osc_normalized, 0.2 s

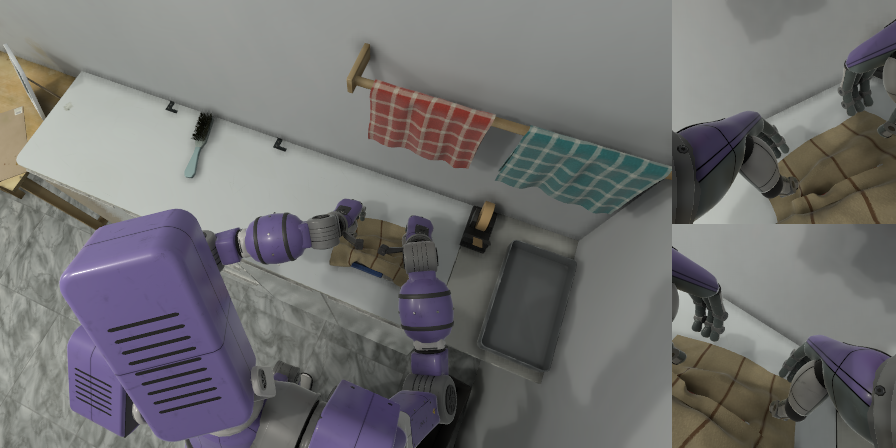R 533 -136 858, -2 14 -99, 100 8 -1, 37, tips 15 21 124, 21 73 125, 4 74 125, -12 74 121. L 519 5 858, 1 -14 -99, -100 -8 1, 38, tips 15 -21 124, 21 -73 125, 4 -74 125, -12 -74 122. Base. Camera 144 -190 1965, 30 21 -93, 39 -92 -8

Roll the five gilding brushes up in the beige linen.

[0.048, 0.043, -0.055, 0.000, 0.001, 0.011, 0.22, 0.001, -0.008, 0.000, 0.000, 0.000, 0.000, 0.000, -0.008, 0.000, 0.000, 0.000, 0.000, 0.036, 0.045, -0.057, 0.003, -0.013, 0.103, 0.21, 0.000, 0.000, 0.000, 0.000, 0.000, 0.000, 0.000, 0.000, 0.000, 0.000, 0.000, 0.000, 0.000, 0.000, 0.000]
